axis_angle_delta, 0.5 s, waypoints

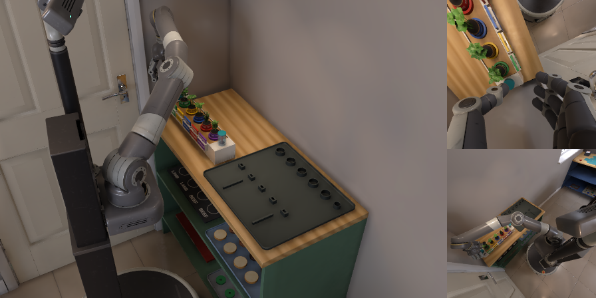R 365 621 219, 0 0 -100, -95 32 0, 50, tips 0 -37 176, 30 36 178, 0 36 178, -30 35 178. Base. Camera -47 -1231 1309, 27 73 -62, 94 -35 0

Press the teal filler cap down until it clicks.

done
